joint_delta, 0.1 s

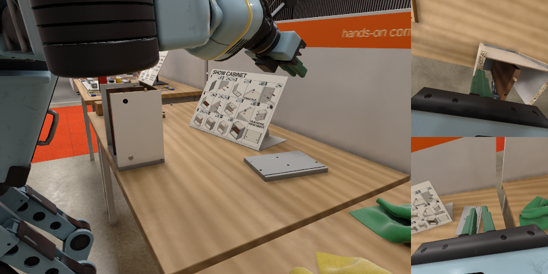R joints 111 78 -82 116 52 -47 47, 594 -392 1083, 86 8 -50, 9 -100 0, 14. L joints 132 44 -90 132 108 -91 88, 343 157 1044, 0 0 -100, 0 -100 0, 0. Torso joints 428. Base. Camera 118 -834 1139, 45 83 -33, 88 -48 1

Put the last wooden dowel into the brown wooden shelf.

R499500499500499501501500 L511499513490520487495501 B500500500
